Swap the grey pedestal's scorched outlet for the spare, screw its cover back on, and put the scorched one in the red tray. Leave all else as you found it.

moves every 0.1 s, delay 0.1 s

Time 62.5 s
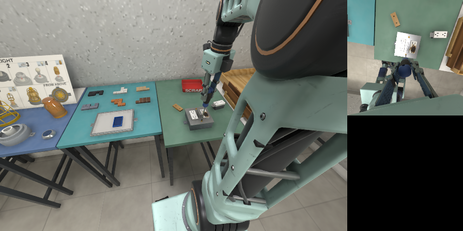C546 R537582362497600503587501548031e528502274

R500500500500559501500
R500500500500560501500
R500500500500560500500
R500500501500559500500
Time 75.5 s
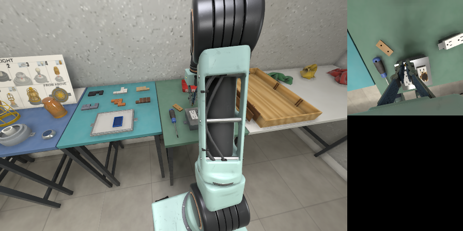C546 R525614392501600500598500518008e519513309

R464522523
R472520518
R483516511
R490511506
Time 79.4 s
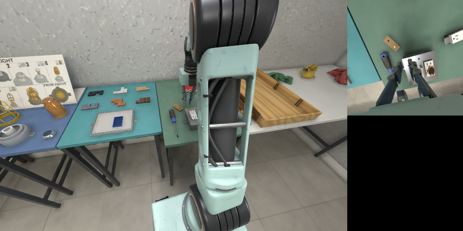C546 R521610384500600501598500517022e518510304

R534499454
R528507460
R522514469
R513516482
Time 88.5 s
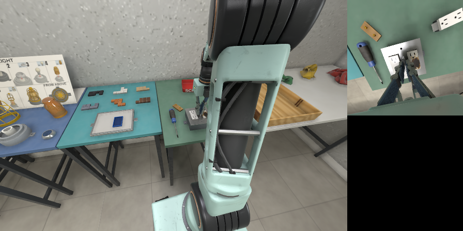C546 R536617374500600500598500518007e523507297

R500479507
R500477516
R499480534
R499488552
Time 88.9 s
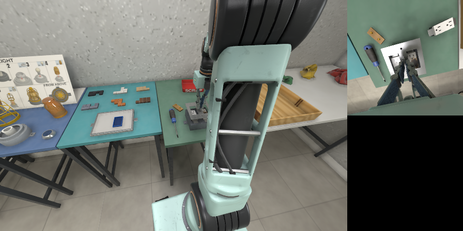C546 R536608379500600500598500518007e523507297

R499502561
R499514561
R499529551
R500541539
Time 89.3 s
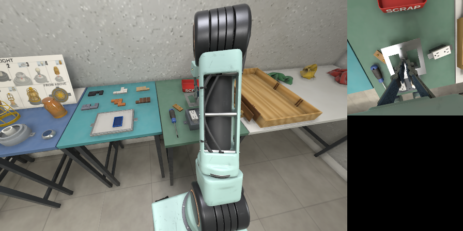C546 R535611404500600499598500518007e522518318

R500540522
R500533509
R500522502e495506506
R500515500
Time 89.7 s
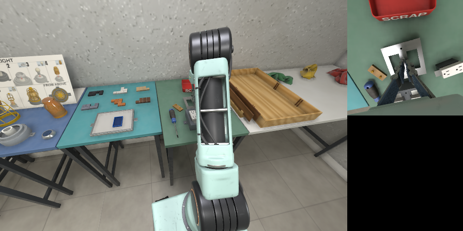C546 R535627413500600500598500518007e522529330

R500508499
hold
R500501500
hold
R500501500500500500517
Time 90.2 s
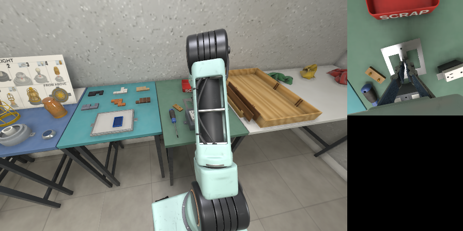C546 R535629413500600500598500518007e521530331

hold
R500501500
hold
hold
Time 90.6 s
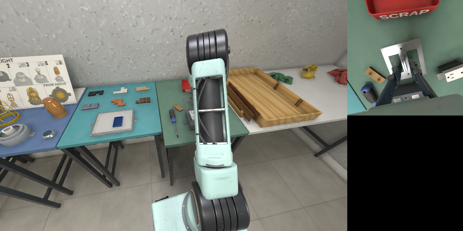C546 R535630413500600500598500518025e521530331

hold
R500494500
R500487499500500500523
R502479493
R504475485
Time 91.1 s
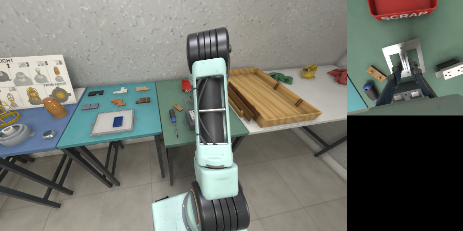C546 R535626412500600500598500518026e521529330

R507473470
R510474456
R512477447
R512483446
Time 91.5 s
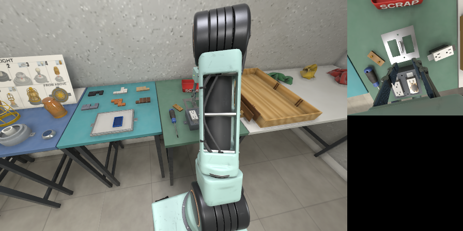C546 R538615398500600501598500518048e522518318

R511490451
R509496459
R506503472
R503507485
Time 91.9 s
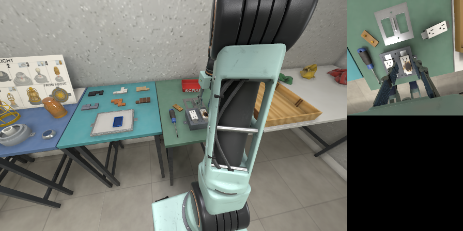C546 R542611378500600501598500518048e524508299

R502506495
hold
hold
R500500500
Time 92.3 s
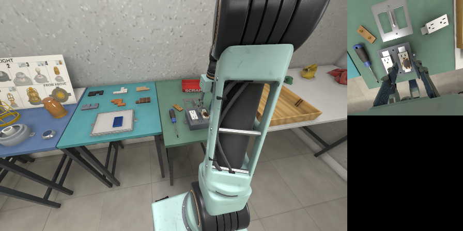C546 R543613376500600501598500518048e525507297

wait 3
R500504500
R500509500
R499514500
R499516500
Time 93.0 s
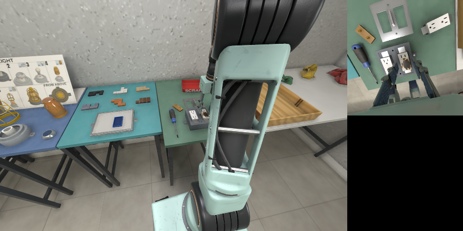C546 R543616376500600500598500518048e525508298

R500514500
R500510500500501500500
R500505500
hold
